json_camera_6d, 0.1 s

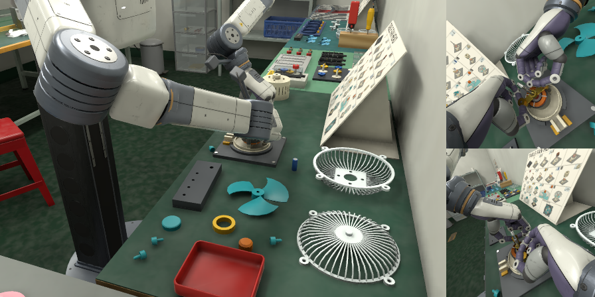R 62 -51 908, -40 22 89, 85 -26 45, 0, tips 20 38 105, 20 50 106, 6 44 71, -10 41 63, -22 39 57. L 88 -68 961, -1 88 48, -89 -22 40, 4, tips 20 -33 106, 20 -59 108, 7 -45 63, -10 -42 56, -22 -42 51. Base. Camera 459, 0 -88 -48
{"right": {"position": [0.062, -0.051, 0.908], "rotation": [-0.327, -0.941, 0.084, 0.854, -0.257, 0.453], "gripper": 0.000, "thumb": [0.020, 0.038, 0.105], "index": [0.020, 0.050, 0.106], "middle": [0.006, 0.044, 0.071], "ring": [-0.010, 0.041, 0.063], "little": [-0.022, 0.039, 0.057]}, "left": {"position": [0.088, -0.068, 0.961], "rotation": [-0.455, 0.422, -0.784, -0.891, -0.222, 0.397], "gripper": 0.004, "thumb": [0.020, -0.033, 0.106], "index": [0.020, -0.059, 0.108], "middle": [0.007, -0.045, 0.063], "ring": [-0.010, -0.042, 0.056], "little": [-0.022, -0.042, 0.051]}, "base": [0.000, 0.000, 0.000]}

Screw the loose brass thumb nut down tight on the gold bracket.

{"right": {"position": [0.061, -0.042, 0.911], "rotation": [-0.321, -0.943, 0.085, 0.855, -0.250, 0.455], "gripper": 0.000, "thumb": [0.018, 0.040, 0.105], "index": [0.019, 0.049, 0.106], "middle": [0.006, 0.044, 0.071], "ring": [-0.010, 0.041, 0.063], "little": [-0.021, 0.040, 0.057]}, "left": {"position": [0.088, -0.066, 0.960], "rotation": [-0.455, 0.422, -0.784, -0.890, -0.224, 0.396], "gripper": 0.005, "thumb": [0.021, -0.030, 0.107], "index": [0.018, -0.061, 0.108], "middle": [0.007, -0.045, 0.063], "ring": [-0.011, -0.042, 0.056], "little": [-0.021, -0.041, 0.052]}, "base": [0.000, 0.000, 0.000]}
